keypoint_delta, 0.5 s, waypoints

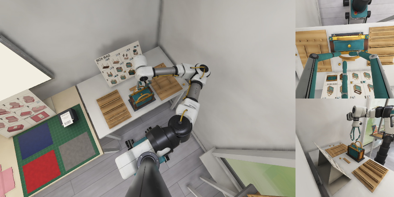R -45 894 446, 0 100 0, -100 0 6, 31, tips 0 -22 199, 19 11 199, -19 11 199. Base. Camera 1127, 0 93 36, 100 0 0

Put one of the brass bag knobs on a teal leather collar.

R681583564506500493498501504t500500500i500500500m500500500 B500500500
